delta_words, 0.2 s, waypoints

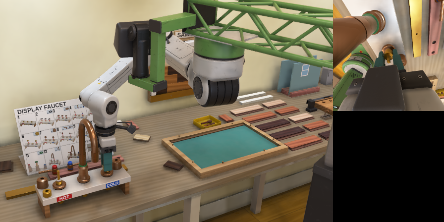R -180 766 1235, 1 100 0, -34 0 94, 26. Base. Camera 1670, 1 41 91, 100 -3 0

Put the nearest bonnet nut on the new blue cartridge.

R left 3 up 1 away 1 tipleft 1 close 25 B500500500
